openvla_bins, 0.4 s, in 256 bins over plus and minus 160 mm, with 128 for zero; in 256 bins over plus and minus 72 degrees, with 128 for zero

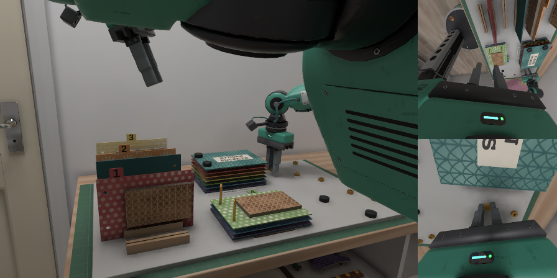R 204 91 956, -3 97 25, -56 -22 80, 16. L -102 -111 542, 35 91 23, 7 -27 96, 28. Base. Camera 1211, 2 -97 -26

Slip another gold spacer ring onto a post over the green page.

114 95 94 127 151 133 27 128 128 128 128 128 128 65 128 128 128
